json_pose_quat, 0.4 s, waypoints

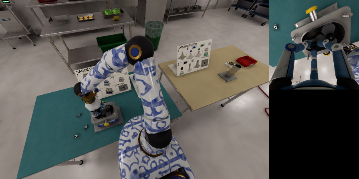R 353 264 173, 1 0 -100, -80 -60 0, 21, tips 0 -18 146, 17 10 146, -16 10 146. Base. Head -20 54. Camera 8 126 809, 55 -20 -81, -34 -94 0
{"arm": {"position": [0.353, 0.264, 0.173], "rotation": [0.000, -0.895, 0.446, -0.003], "gripper": 0.021, "thumb": [0.000, -0.018, 0.146], "index": [0.017, 0.010, 0.146], "middle": [-0.016, 0.010, 0.146]}, "base": [0.000, 0.000, 0.000], "head": [-0.351, 0.951]}

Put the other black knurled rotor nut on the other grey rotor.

{"arm": {"position": [0.351, 0.267, 0.165], "rotation": [0.000, -0.912, 0.411, -0.003], "gripper": 0.006, "thumb": [0.000, -0.013, 0.144], "index": [0.011, 0.007, 0.144], "middle": [-0.010, 0.005, 0.143]}}
